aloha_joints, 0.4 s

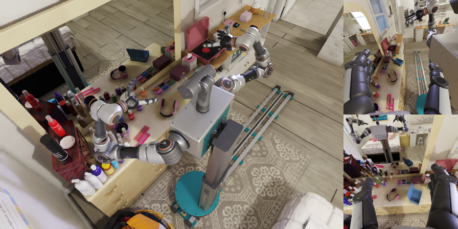R joints 119 114 -41 133 -77 90 -62, 271 -461 794, 94 -11 -34, -11 -99 0, 126, tips 0 -75 145, 23 74 147, 0 74 147, -23 74 147. L joints 66 26 -1 123 -69 89 -96, 329 125 805, 5 -97 -24, -98 1 -21, 126, tips 0 76 145, 23 -74 147, 0 -74 147, -23 -74 147. Torso joints 923. Base. Camera -265 625 1616, 38 -46 -80, -80 -60 -4
[1.145, 0.462, -0.018, 2.155, -1.206, 1.557, -1.673, 1.00, 0.000, 0.076, 0.145, 0.023, -0.074, 0.147, 0.000, -0.074, 0.147, -0.023, -0.074, 0.147, 2.074, 1.982, -0.709, 2.323, -1.351, 1.565, -1.081, 1.00, 0.000, -0.075, 0.145, 0.023, 0.074, 0.147, 0.000, 0.074, 0.147, -0.023, 0.074, 0.147, 0.923, 0.000, 0.000, 0.000]

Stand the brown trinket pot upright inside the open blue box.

[1.143, 0.464, -0.015, 2.154, -1.203, 1.558, -1.675, 1.00, 0.000, 0.076, 0.145, 0.023, -0.074, 0.147, 0.000, -0.074, 0.147, -0.023, -0.074, 0.147, 2.072, 1.978, -0.703, 2.324, -1.351, 1.569, -1.075, 1.00, 0.000, -0.075, 0.145, 0.023, 0.074, 0.147, 0.000, 0.074, 0.147, -0.023, 0.074, 0.147, 0.923, 0.000, 0.002, 0.143]
